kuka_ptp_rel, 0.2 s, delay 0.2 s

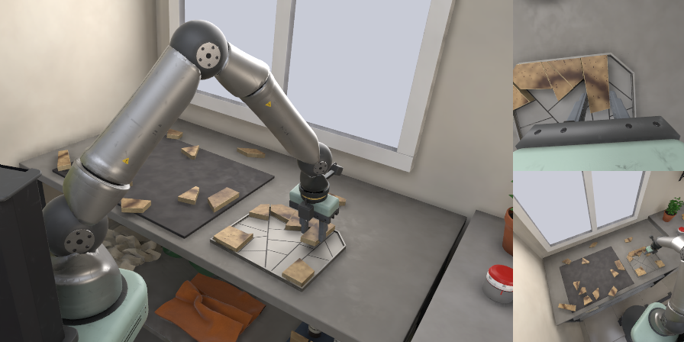R joints 48 33 -4 106 14 31 -37, 398 -410 36, 18 -9 -98, -43 -90 0, 40. Torso joints 532. Base. Camera -553 -440 685, 87 17 -46, 22 -97 6

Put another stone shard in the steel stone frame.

PTP_REL {A1 -0.36, A2 0.43, A3 -0.03, A4 -0.28, A5 0.00, A6 -0.17, A7 0.33}
GRIP(0.4)
